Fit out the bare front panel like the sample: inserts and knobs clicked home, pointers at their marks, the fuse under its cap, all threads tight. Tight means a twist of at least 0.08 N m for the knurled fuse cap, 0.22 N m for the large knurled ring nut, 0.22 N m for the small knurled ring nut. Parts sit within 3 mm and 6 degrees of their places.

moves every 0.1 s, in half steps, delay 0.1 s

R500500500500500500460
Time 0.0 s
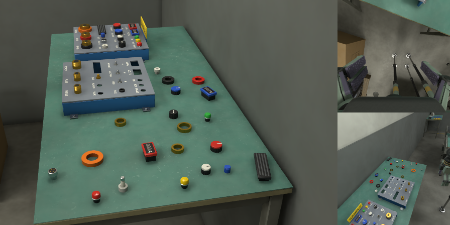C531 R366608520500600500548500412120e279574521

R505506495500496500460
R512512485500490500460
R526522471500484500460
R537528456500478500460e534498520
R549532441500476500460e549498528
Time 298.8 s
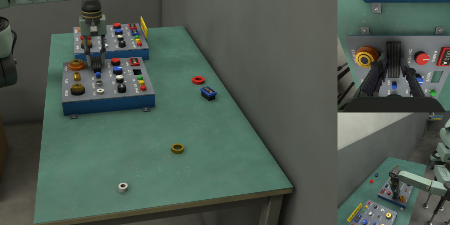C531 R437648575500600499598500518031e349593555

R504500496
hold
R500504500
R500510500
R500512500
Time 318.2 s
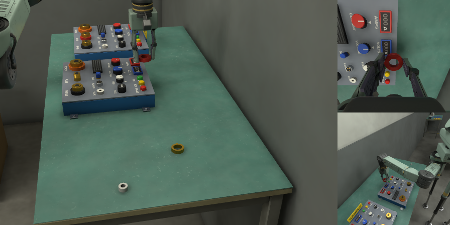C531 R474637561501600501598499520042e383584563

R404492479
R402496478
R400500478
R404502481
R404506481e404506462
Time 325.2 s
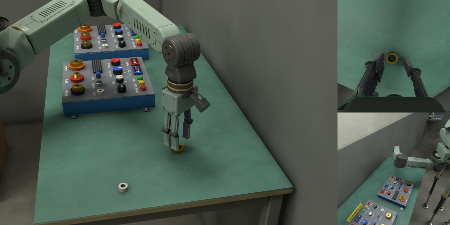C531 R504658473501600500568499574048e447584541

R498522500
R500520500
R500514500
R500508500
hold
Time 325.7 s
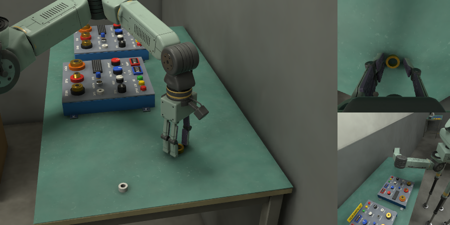C531 R504663472500600500568500574048e447586541

hold
R500500500500500500460
R500500500500500500460
R500500500500500500460
R500500500500500500460
R500500500500500500464
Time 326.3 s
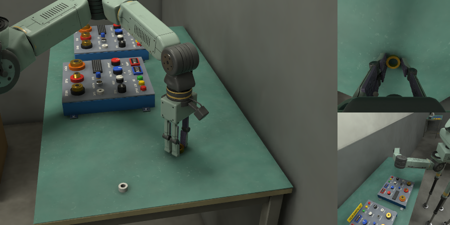C531 R504663472500600500568500574033e447586541

hold
hold
hold
hold
hold
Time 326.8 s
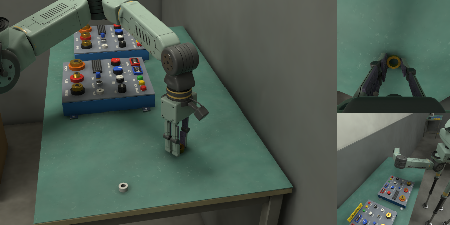C531 R504663472500600500568500574032e447586541

R498486502500496500500
R493472507500492500500
R479458522500490500500
R464454536500488500500
R446454552500486500500
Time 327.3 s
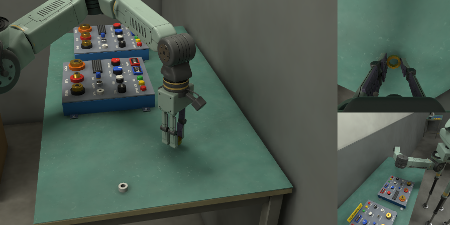C531 R500655477501600500562499578032e441581545

R434458563500486502500e419498551
R432462568500486502500e413520556
R429468570500486502500e406514549
R427472572500486502500
R427476572500486502500
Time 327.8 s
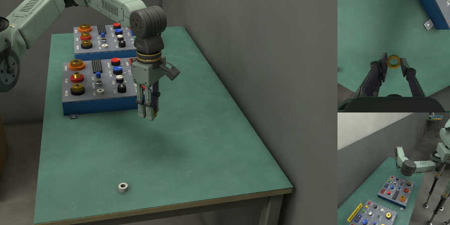C531 R483646493501600500553500585032e422582556

R427480570500486502500
R425480574500486502500
R427482574502486502500
R427484574502486502500
R427488570500488502500
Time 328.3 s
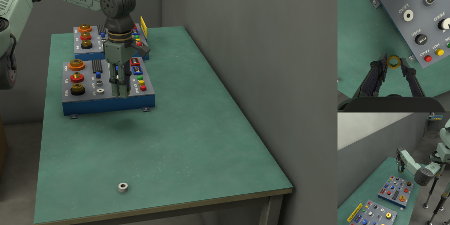C531 R464640512501600500541500591032e391581562

R427488572500488500500
R427490572500486500500e386500475
R427492572500486502500e391502469
R425496574500486502500
R427500574502486502500
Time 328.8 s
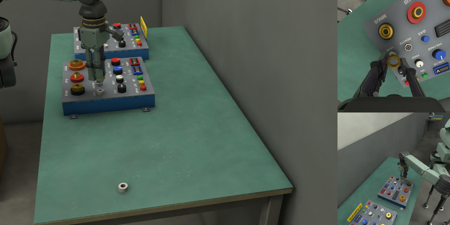C531 R444638531501600499529500596032e360584558

R427504572502486502500
R434508565500486500500
R445514554500486500500
R461518540502486502500
R479520524502490502500
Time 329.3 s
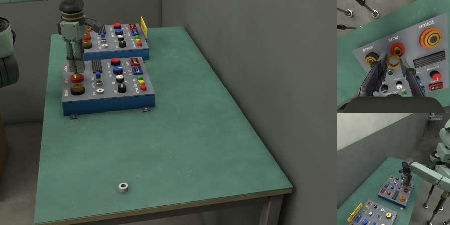C531 R426641549500600499515500599032e336592547

R491516511500492500500
R496510504
hold
hold
hold
R500502500
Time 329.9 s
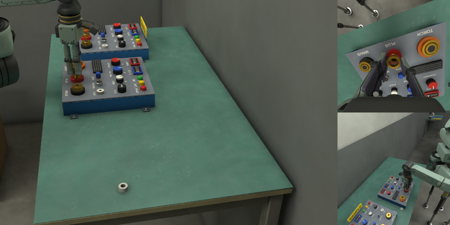C531 R425643551500600499512500599032e335593546

R498506502
R498508502
R498510500
R500510498
R500510500
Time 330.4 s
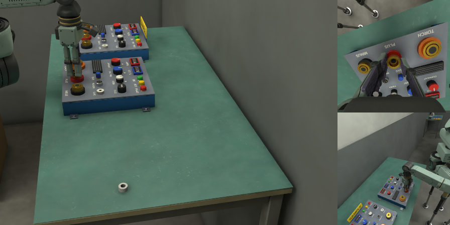C531 R424645551500600499512501599032e334594546

R500508500
R500506500
hold
R500504500
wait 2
R500504500500528500500
R500504500500560500500
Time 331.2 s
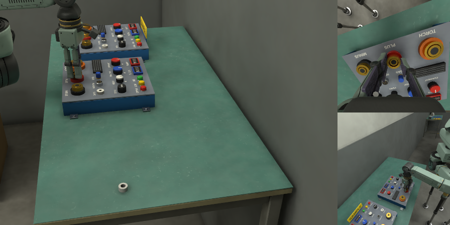C531 R424646551500600500512500599032e334594546

R500504500500582500500
R500504500500594500500
R500504500500598500500e500498500
R500504500500600500500
R500504500502600500500e500510502
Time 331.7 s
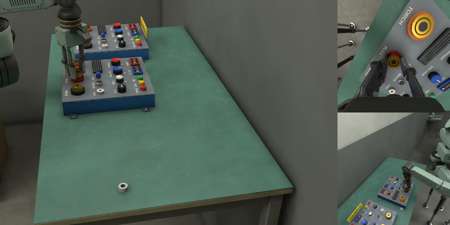C531 R424646551500600499580500559032e335598548

R500504500500602500500e498500500
R500504500500602500500e496492498
R500504500500602498500
R498504500500602500500e498516502
R498504500500600500500e496488496
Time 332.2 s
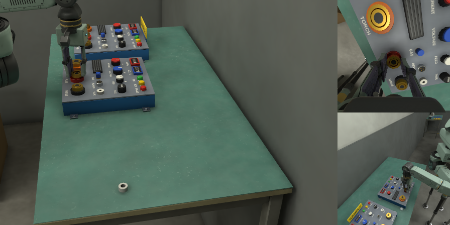C531 R425646551500600500598500480032e335599548

R498504500500600500500
R498504500500598500500
R498504500500588500500
R498504500500570500500
R498504500500540500500
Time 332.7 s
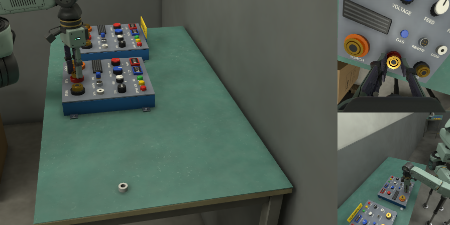C531 R425646551500600500547500412032e336601548

hold
R498504500500504500500
hold
hold
R498504500500500500510
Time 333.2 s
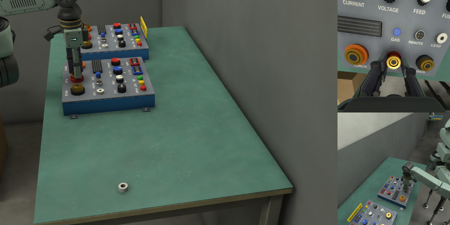C531 R425646551500600500531500405032e336603549

R498504500500500500509
hold
hold
R500498500500496500500
R500500500500472500500
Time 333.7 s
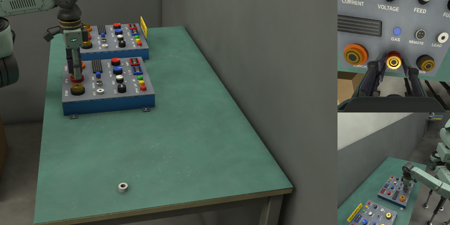C531 R424647551500600500531500405041e336603549

R500500500500442500500
R500500500500416500500e497470494
R500500500500402500500
R500500500500396500500
R500500500500394500500
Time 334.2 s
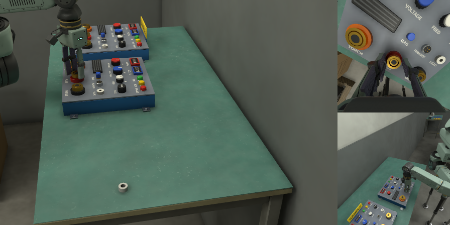C531 R424647551500600500577500436041e335598547

R500498500500394500500
R500500500500392498500e494460485
R500500502500396498500
R500500500500396500500
R500498500498394500500
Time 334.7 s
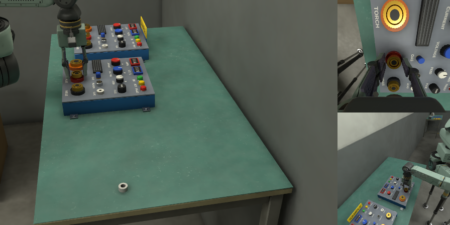C531 R424647551500600500593500538041e334586544

R500500500500394500500
R500500500500394500500
R500500500500394500500e500488496
R500500500500394500500
R500500500500394500500e498502500
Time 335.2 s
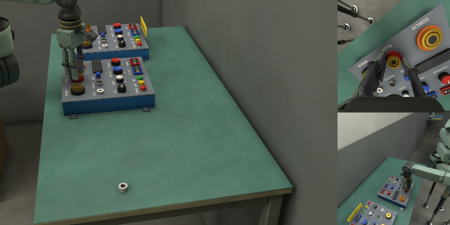C531 R424647551500600500530500595041e335579542

R500500500500394500500e500506502
R500500500500394498500e498500498
R500500500500394500500e498506502
R500500500500392500500
R500500500500396500500e502506502
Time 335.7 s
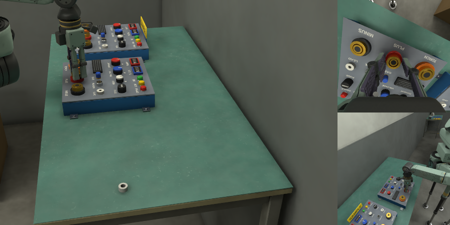C531 R424647551500600500437500577041e334580542

R498498500500394500500
R500500500500394500500e498500500
R500500500500394500500e502502502
R502500500500394500500e502502502
R500500500500394500500e500504502
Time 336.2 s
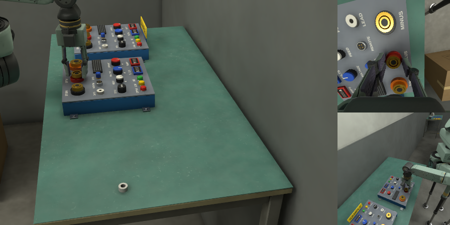C531 R424646551500600500402500482041e335579542

R500500500500392500500
R500500500500398500500e503478492
R500500500500412500500e500502500
R500500500498430500500e498512504
R500500500498460500500
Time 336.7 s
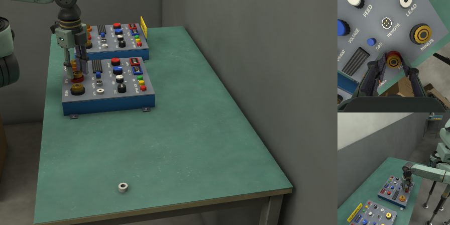C531 R424646551500600501448500415041e335578541

hold
hold
R500500500500500500460
hold
hold
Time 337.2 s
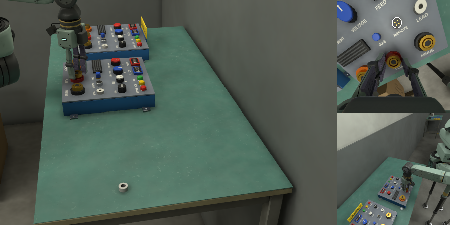C531 R424647551500600500464500407041e335578541

hold
hold
hold
hold
hold
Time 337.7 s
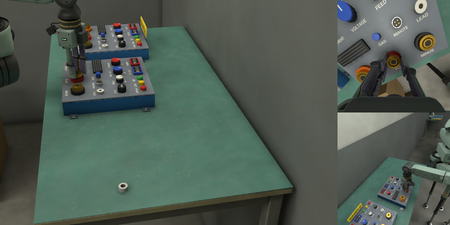C531 R424646551500600500464500407032e335578541

R500500500500506500500
R500500500500530500500
R500500500500558500500
R500500500500584500500
R500500500500598498500
